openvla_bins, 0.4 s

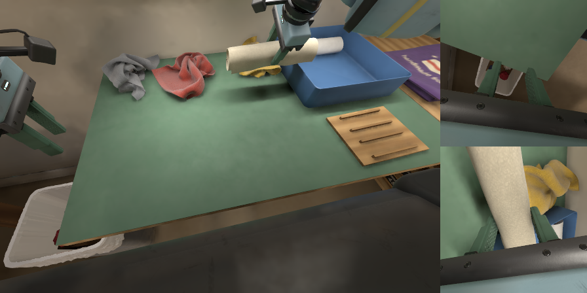R 150 -272 467, -8 10 99, -18 -98 8, 53. L -303 -15 299, -1 54 84, 37 79 -50, 40. Base. Head -12 58. Camera 394, 0 -53 -85

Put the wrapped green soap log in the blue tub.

128 128 128 128 128 128 113 128 128 128 128 128 128 92 128 119 128 128 128
